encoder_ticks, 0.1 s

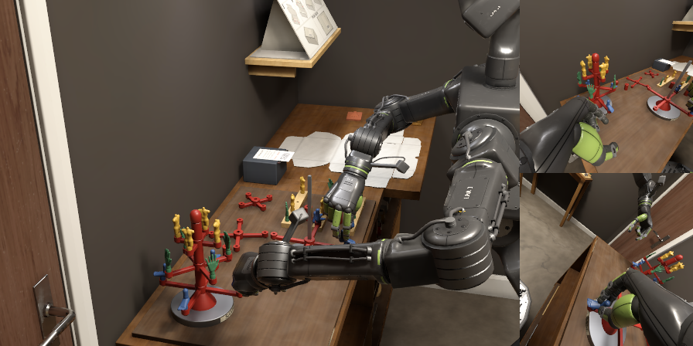R joints 57 35 -80 126 50 -58 11, 331 21 104, 11 4 -99, 21 98 6, 2, tips 14 38 124, 24 53 125, 5 57 125, -10 43 55, -22 42 51. L joints 52 87 -68 96 137 -47 -22, 415 353 164, -19 -58 -79, -95 31 0, 22, tips 15 -21 124, 15 -73 125, 7 -43 74, -10 -40 66, -22 -39 60. Torso joints 449. Base. Camera 82 1457 926, 27 -87 -42, -96 -29 -3
2701,2443,1132,3485,2617,1383,2169,2,14,38,124,24,53,125,5,57,125,-10,43,55,-22,42,51,2643,3034,1271,3142,3603,1508,1795,22,15,-21,124,15,-73,125,7,-43,74,-10,-40,66,-22,-39,60,449,0,0,2048

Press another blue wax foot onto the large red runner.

2702,2443,1132,3485,2617,1382,2169,13,14,31,124,25,62,125,5,64,125,-10,42,56,-22,42,51,2643,3035,1271,3143,3603,1508,1796,23,15,-21,124,15,-73,125,7,-43,73,-10,-41,65,-21,-39,60,449,0,0,2048
